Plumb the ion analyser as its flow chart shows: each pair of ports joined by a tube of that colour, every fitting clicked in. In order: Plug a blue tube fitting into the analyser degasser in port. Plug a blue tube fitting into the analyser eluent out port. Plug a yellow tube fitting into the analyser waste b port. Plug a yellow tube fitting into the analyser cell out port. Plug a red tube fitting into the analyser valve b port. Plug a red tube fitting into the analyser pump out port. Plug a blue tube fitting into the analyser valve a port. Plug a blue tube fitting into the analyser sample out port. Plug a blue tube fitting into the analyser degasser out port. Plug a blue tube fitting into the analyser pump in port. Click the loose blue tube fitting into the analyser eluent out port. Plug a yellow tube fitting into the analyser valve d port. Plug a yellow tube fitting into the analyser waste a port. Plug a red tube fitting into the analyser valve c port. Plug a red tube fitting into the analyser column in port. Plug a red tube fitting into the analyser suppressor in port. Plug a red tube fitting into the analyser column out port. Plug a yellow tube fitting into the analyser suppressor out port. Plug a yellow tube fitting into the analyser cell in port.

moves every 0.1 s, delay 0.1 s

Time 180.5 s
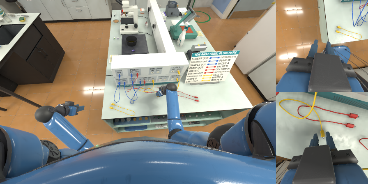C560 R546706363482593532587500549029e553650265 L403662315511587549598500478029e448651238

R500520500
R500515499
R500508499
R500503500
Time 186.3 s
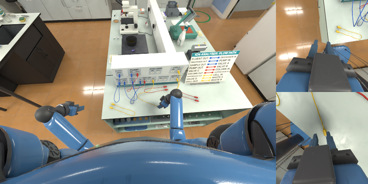C560 R546704334473596505560513579031e553651252 L403662315511587549598500478029e448651238

R500498500489535494500
R500498500491535493500
R499497501492535492500
R499497501493535492500
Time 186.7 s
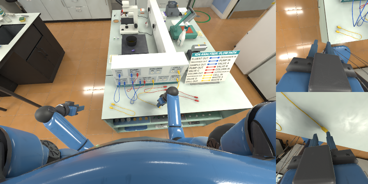C560 R545703335484599501593514535031e553651254 L403662315511587549598500478029e448651238

R500497501494535492500
R500497501495535492500
R500497501496535492500
R500498500497536491500
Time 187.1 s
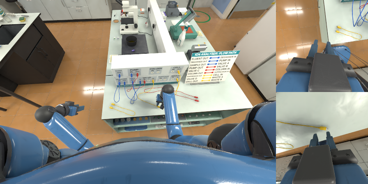C560 R545701335496600497598503481031e552651258 L403662315511587549598500478029e448651238

R500498500498535491500
R500498501500535491500
R500498501501535490500
R500498501501535490500
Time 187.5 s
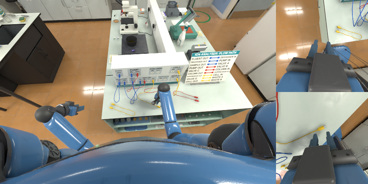C560 R545701336507599493574490433031e551650261 L403662315511587549598500478029e448651238

R500499501502535489500
R500500501503535489500
R500500500504535489500
R500501500506534488500
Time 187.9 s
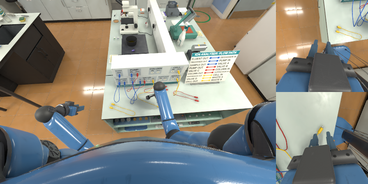C560 R545700336520597488520484403031e549650265 L403662315511587549598500478029e448651238

R500503501507533488500
R500506501506530489500
R500508501506526491500
R500507501505518493500
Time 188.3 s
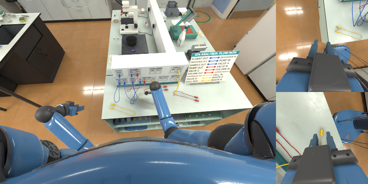C560 R545702336530594485476492403031e548649268 L403662315511587549598500478029e448651238

R500506500503510496500
R500504500502505498500
hold
hold
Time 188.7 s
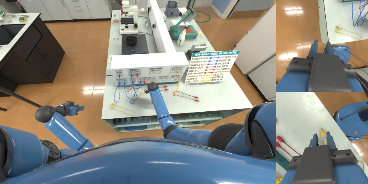C560 R545705336534593484457500410031e547649269 L403662315511587549598500478029e448651238

hold
R501510499
R501521498
R501522498
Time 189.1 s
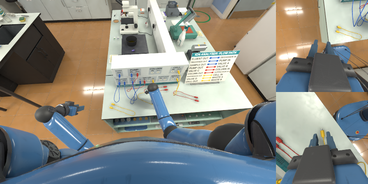C560 R546708336534593484457500410031e547649269 L403662315511587549598500478029e448651238

R500517500
R500510500
R500504500
hold
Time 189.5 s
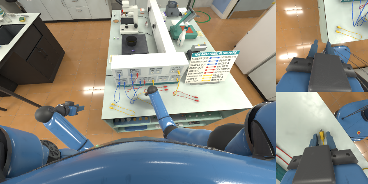C560 R546714336534593484457500410031e547649269 L403662315511587549598500478029e448651238

hold
R500500500500500500470
hold
hold
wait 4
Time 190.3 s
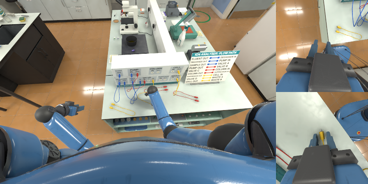C560 R546715336534593484457500410029e547649269 L403662315511587549598500478029e448651238

hold
hold
hold
R500497500
R500484500
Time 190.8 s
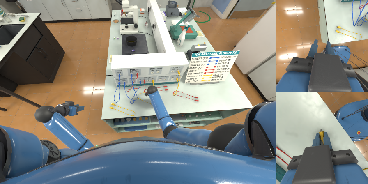C560 R546715336534593484457500410015e547649269 L403662315511587549598500478029e448651238

R500473500
R500480499
R500493499
hold
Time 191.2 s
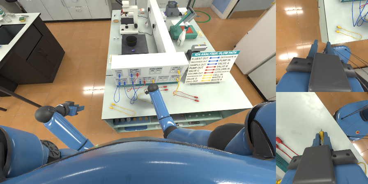C560 R546707336534593484457500409015e547649268 L403662315511587549598500478029e448651238

hold
R503499504499495500500
R507498508499489501500
R512497515499480502500
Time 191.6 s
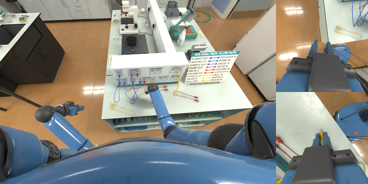C560 R546706337534593485460499408015e547649269 L403662315511587549598500478029e448651238

R516496520498472501500
R519494523497468500500
R519494524497466499500
R519494525496466498500
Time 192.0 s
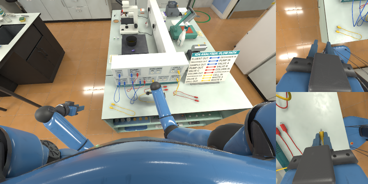C560 R553705345536593495498495400015e548649270 L403662315511587549598500478029e448651238

R519494525496466497500
R520493525496466496500
R519493525496466495500
R519493525495466493500
